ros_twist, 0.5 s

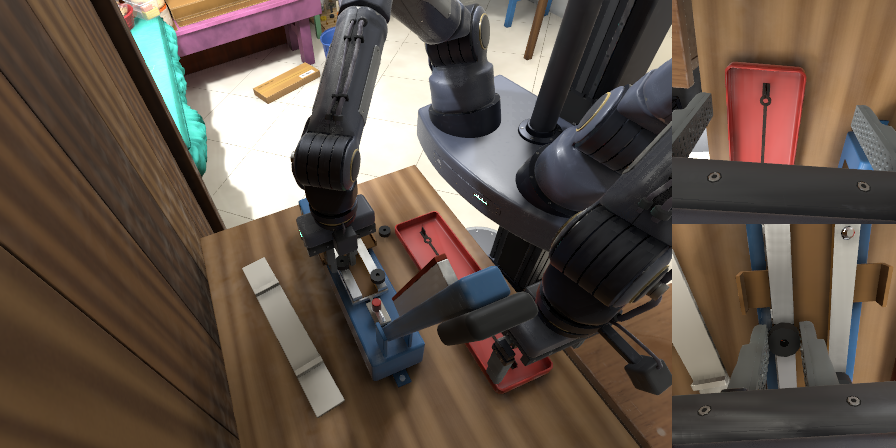R 514 87 102, 1 0 -100, -99 10 -1, 23. L 378 372 133, 0 0 -100, 99 -13 0, 110. Base. Camera 658 457 666, -24 -60 -76, -88 47 -10

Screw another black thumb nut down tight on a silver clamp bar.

right_twist: {linear: {x: 0.000, y: 0.000, z: 0.000}, angular: {x: 0.00, y: 0.00, z: 1.29}}
right_gripper: {position: 0.033}
left_twist: {linear: {x: 0.000, y: 0.000, z: 0.000}, angular: {x: 0.00, y: 0.00, z: 0.00}}
left_gripper: {position: 0.110}
cmd_vel: {linear: {x: 0.000, y: 0.000}, angular: {z: 0.000}}
